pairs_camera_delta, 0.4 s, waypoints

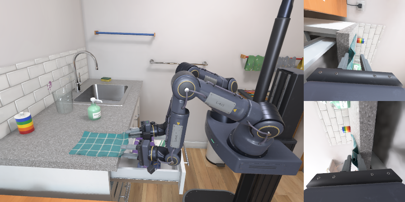R -125 177 906, -99 12 -10, 7 92 38, 18. L -126 230 780, -98 -1 22, -7 -92 -39, 36. Base. Camera 1451, 3 -92 -39

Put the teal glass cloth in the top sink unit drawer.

R: position x=+0 y=+5 z=+2 grip=-9 | L: position x=+2 y=+5 z=+2
